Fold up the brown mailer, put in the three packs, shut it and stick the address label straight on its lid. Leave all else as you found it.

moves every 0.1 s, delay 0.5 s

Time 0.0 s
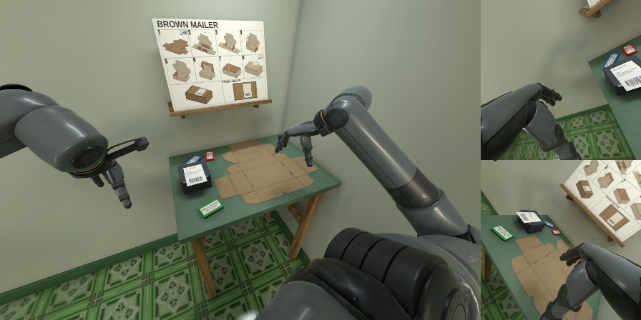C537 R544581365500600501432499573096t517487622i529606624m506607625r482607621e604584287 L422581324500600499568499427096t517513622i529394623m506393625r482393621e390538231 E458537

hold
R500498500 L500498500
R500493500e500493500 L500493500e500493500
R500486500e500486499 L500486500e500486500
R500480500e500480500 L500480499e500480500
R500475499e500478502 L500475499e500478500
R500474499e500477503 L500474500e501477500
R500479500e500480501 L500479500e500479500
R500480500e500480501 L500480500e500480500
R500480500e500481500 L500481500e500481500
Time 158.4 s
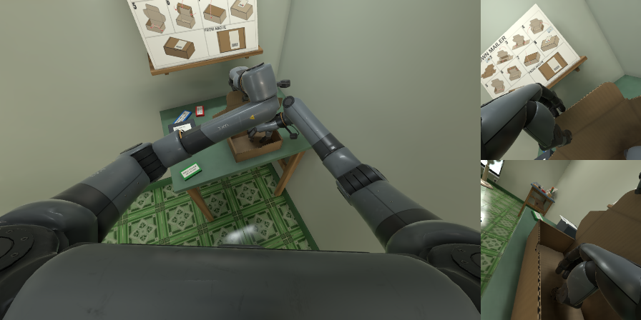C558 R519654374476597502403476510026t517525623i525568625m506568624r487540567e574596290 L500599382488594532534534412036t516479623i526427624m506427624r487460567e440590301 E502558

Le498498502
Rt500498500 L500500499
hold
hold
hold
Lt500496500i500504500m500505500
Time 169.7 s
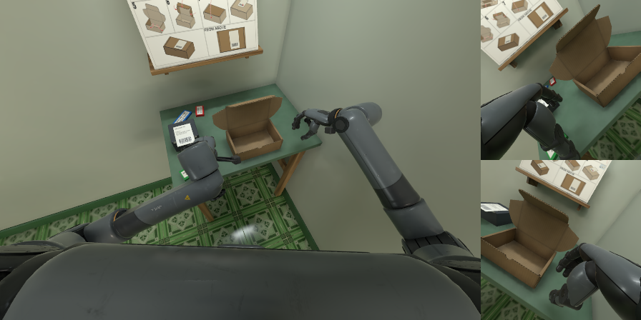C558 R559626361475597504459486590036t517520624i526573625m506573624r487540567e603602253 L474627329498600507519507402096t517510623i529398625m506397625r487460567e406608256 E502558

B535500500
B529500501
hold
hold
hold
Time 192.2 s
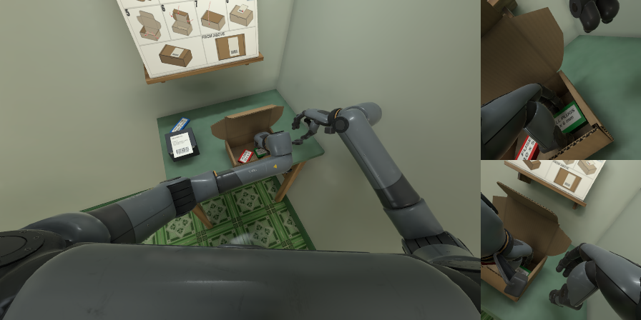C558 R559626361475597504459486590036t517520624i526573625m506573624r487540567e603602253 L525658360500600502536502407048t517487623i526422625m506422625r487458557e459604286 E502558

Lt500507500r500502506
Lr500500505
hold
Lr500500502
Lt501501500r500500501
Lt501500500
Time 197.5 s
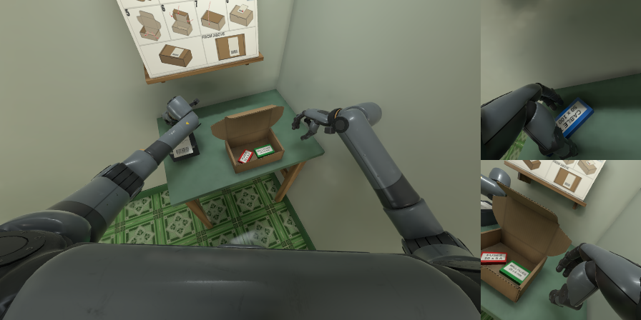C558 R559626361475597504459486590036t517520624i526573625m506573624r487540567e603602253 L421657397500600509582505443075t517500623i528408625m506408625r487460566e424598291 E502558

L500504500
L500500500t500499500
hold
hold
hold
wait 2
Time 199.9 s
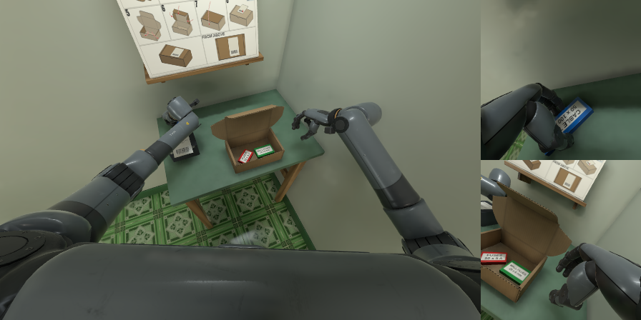C558 R559626361475597504459486590036t517520624i526573625m506573624r487540567e603602253 L421658397500600509582505444045t517486624i526423625m506426625r487460566e424598291 E502558

Lr500500497
Lt502481497i499511498m500510497r500500497
Lr500500497
Lr500500497
hold
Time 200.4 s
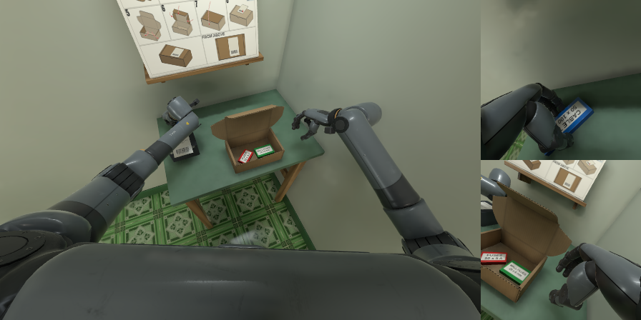C558 R559626361475597504459486590036t517520624i526573625m506573624r487540567e603602253 L421658397500600509582505444042t517484623i526424625m506427625r487460564e424598291 E502558

Li499509499r500499497
hold
hold
L500481499r500499499
L500461500500501500500
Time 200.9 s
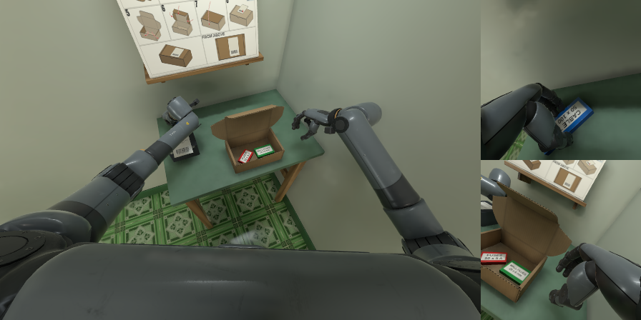C558 R559626361475597504459486590036t517520624i526573625m506573624r487540567e603602253 L421658397500600509582505444041t516484624i526425624m506428624r487460560e424598291 E502558

L500451501500503500500
L503452499500505501500
L511462489500507501500
L520476477500508500500e485506485
L528487466499508500500e486511479
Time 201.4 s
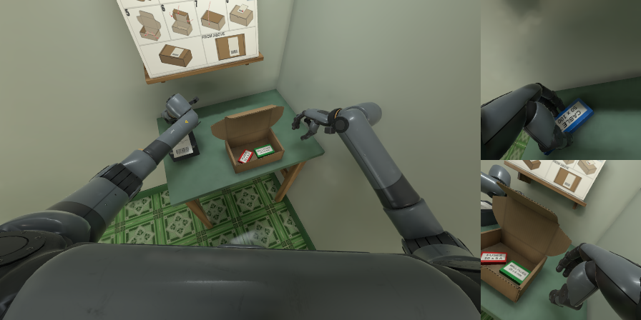C558 R559626361475597504459486590036t517520624i526573625m506573624r487540567e603602253 L421650397500600509582505443041t516483624i526424625m506428624r487458557e422597290 E502558

L532494460499508500500e489514475
L532498457500509500500e491515473
L531498455500509500500e491514472
L528499454499509500500e491512472
L525500452499509500500e491510471
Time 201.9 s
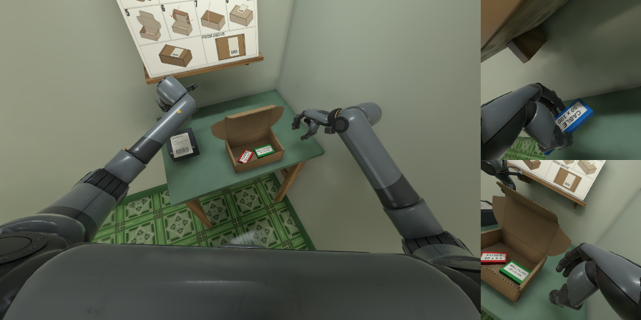C558 R559626361475597504459486590036t517520624i526573625m506573624r487540567e603602253 L430632389500600509574506433041t516483624i526424625m506428624r487458557e414599284 E502558

L522501450499509500500e490509469
L521501450499509499500e490507469
L524501452499508499500e493506472
L528502455499508500500e497505477
L534503460499509500500e502506485
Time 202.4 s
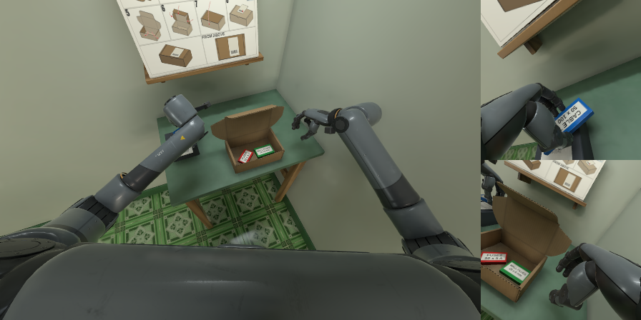C558 R559626361475597504459486590036t517520624i526573625m506573624r487540567e603602253 L446631364501600510562507422041t516483624i526424625m506428624r487458557e409606268 E502558

L539502468499508500500t503481496i499510498r500499499e508507495
L544502482499507500500
L547502497500506500500
L549502509500505500500
L550502517499504499500
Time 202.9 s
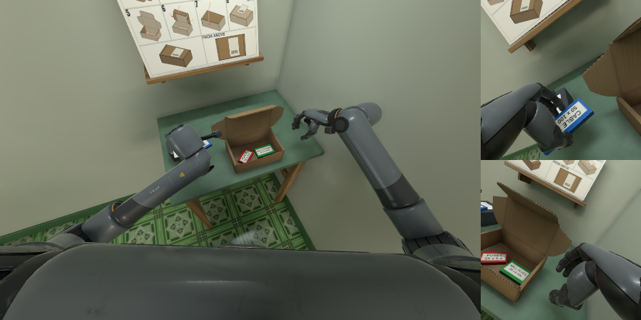C558 R559626361475597504459486590036t517520624i526573625m506573624r487540567e603602253 L460631340503600509548506413041t516483624i526424625m506428624r487458557e406609255 E502558

L550502520499504499500e537500533
L550501520500504500500e536496532
L550501521501504500500e538495528
L548503521500504499500e537493524
L538514521500503499500
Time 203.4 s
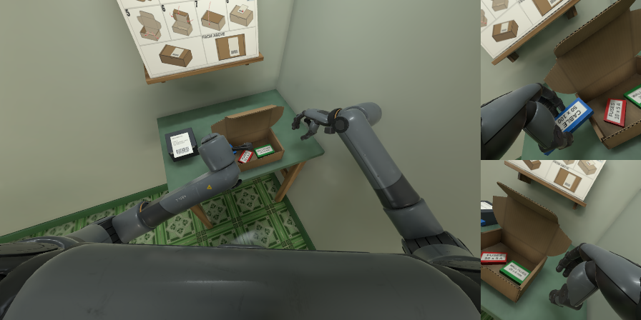C558 R559626361475597504459486590036t517520624i526573625m506573624r487540567e603602253 L485632339504600508539506408041t517483623i526424625m506428624r486457556e421613265 E502558

L526526520
L512537515
L503541509
L499535504
L499525501
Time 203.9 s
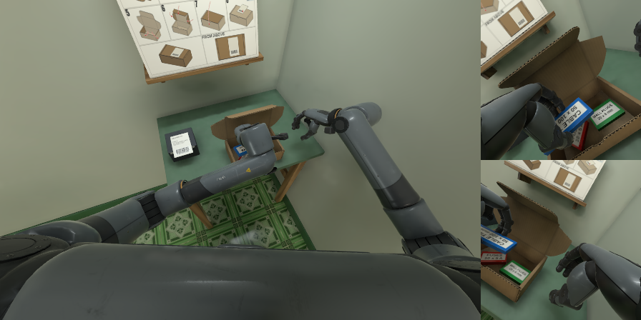C558 R558626361475597504459486590036t517520624i526573625m506573624r487540567e603602253 L511635351504600507533505406041t517483623i526424625m506428624r486457556e440610280 E502558

L499513500e496500500
L499505500e496499501
hold
hold
Lt501490499i500505499m500504499
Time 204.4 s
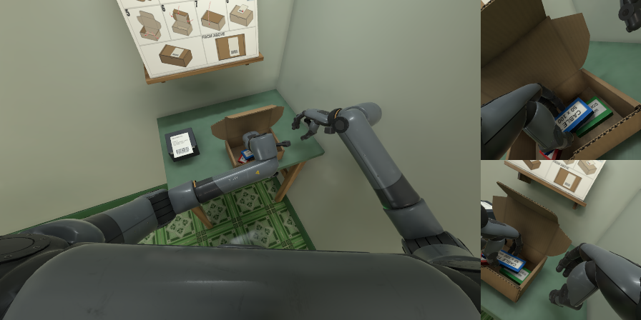C558 R559626361475597504459486590036t517520624i526573625m506573624r487540567e603602253 L514654355504600507533506406041t517483623i526424625m506428624r486457556e444611279 E502558

Lt500500501i500501500m500501500
Lt500501500i500499500m500499500
Lt500501500i500498500m500498500
Lt500501499i500498500m500498500
Lt500502500i500497500m500497500
Lt500506500i501494500m500491500r500502504
Lt500505500r500503506
Lt500502500m500494500r500502507
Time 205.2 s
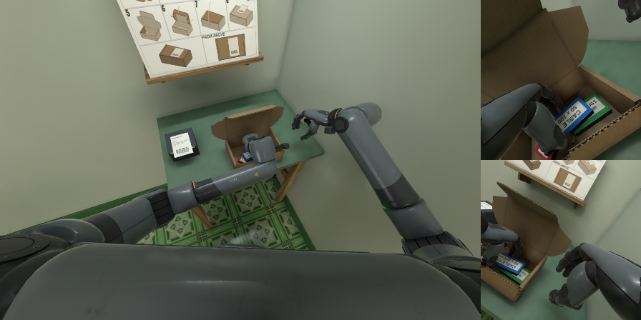C558 R559626361475597504459486590036t517520624i526573625m506573624r487540567e603602253 L514654355505600508533506406045t517486624i526423625m506426625r486457556e444610279 E502558

Lr500501506
Lr500500504
Lr500500503
hold
hold
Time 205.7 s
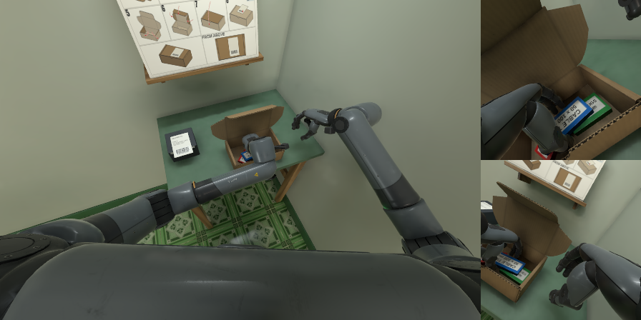C558 R559626361475597504459486590036t517520624i526573625m506573624r487540567e603602253 L514654355505600508533506406058t517491623i527417625m506417625r487459561e444610279 E502558

L500478498
L499457496e496496507
L495450490e490494508
L489456483501501500500e486497503
L476466480502501498500e474503491
